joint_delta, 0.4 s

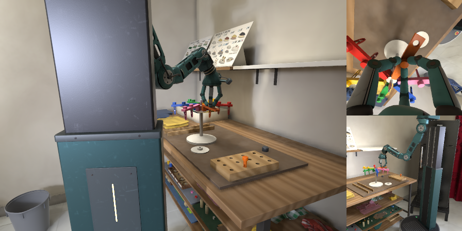R joints 45 19 97 -15 -80 -153, 396 -337 237, 6 3 -100, -30 95 1, 19, tips 0 -17 152, 15 9 151, -16 9 151. Torso joints 838. Base. Camera -591 -144 401, 98 0 -21, -1 -100 -3

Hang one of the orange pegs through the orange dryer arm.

R501502510501488496518t500493500i510506502m491505501 B500500500
